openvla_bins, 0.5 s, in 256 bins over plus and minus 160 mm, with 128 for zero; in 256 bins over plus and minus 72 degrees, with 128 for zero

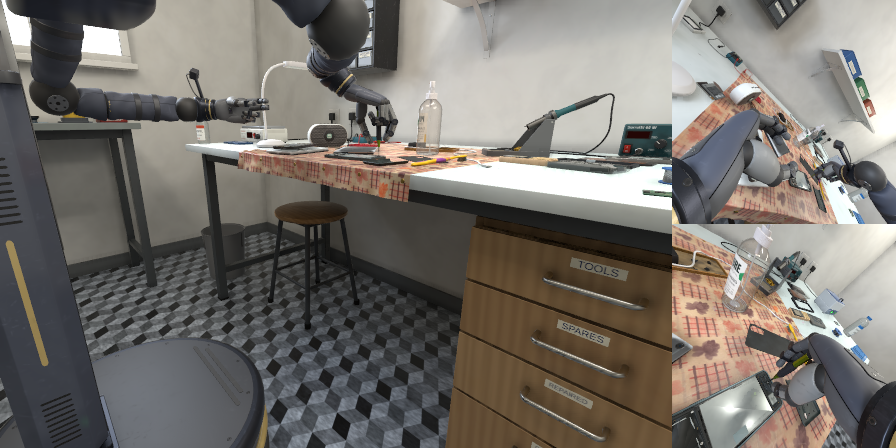R 105 -220 860, 18 94 30, 98 -14 -14, 23, tips 15 28 124, 23 66 125, 6 66 125, -10 40 66, -21 39 60. L -230 -357 1012, 85 15 -50, -53 25 -81, 35, tips 15 -22 124, 24 -72 125, 6 -72 125, -10 -40 66, -22 -39 59. Base. Camera 856, 0 -96 -29

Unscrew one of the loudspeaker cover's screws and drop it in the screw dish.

128 128 128 128 128 128 33 128 132 129 128 125 128 128 124 128 128 128 128 128 128 128 128 128 128 128 128 128 92 128 128 128 128 128 128 128 128 128 128 128 128 128 128 128 128 128 128
